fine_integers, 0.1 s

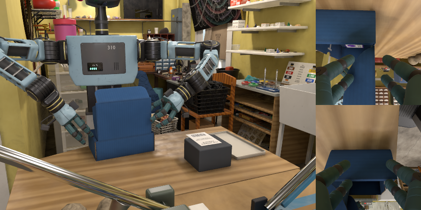R 420 -95 953, -11 58 -81, -98 -18 0, 56, tips 19 -36 131, 19 36 131, -19 36 131, -19 -36 131. L 453 151 1000, 14 -80 -58, 98 18 -2, 43, tips 19 30 131, 19 -29 131, -19 -33 131, -19 30 131. Base. Camera 1382 -45 1290, -95 22 -24, 23 97 -1
42033,-9513,95344,-20401,17036,6683,5578,1853,-3608,13115,1857,3590,13137,-1857,3634,13091,-1857,-3603,13082,45272,15130,99971,14671,17744,-7760,4282,1861,2959,13083,1857,-2943,13078,-1857,-3302,13121,-1857,2979,13081,0,0,0

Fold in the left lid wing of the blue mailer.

41947,-9199,94229,-20488,17217,6446,5642,1853,-3644,13112,1857,3626,13139,-1857,3436,13247,-1857,-3583,13194,44352,20479,101522,15019,18050,-7590,5148,1861,3443,13083,1857,-3424,13078,-1857,-3452,13121,-1857,3376,13081,-1,1,-1
